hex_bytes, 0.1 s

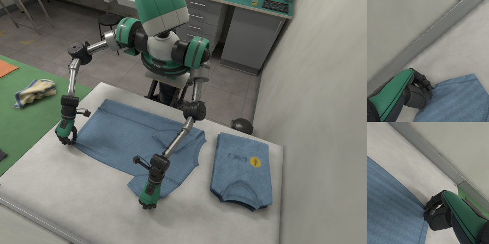R -524 842 456, -1 100 -2, -34 -2 -94, 0, tips 17 47 120, 21 61 125, 4 60 124, -13 57 121, -28 59 109. L -99 842 169, -1 100 -1, 38 2 93, 0, tips 16 -45 121, 22 -57 124, 4 -56 123, -13 -55 122, -27 -57 109. Base. Camera 856, 6 81 58, 100 -7 0

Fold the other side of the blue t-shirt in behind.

8007F87F8800800800FFF8008008008008008008008008008008008008008008007FF80A804800800800FFF8017F27FA80080080080580F80080080E8007FE817800800800800
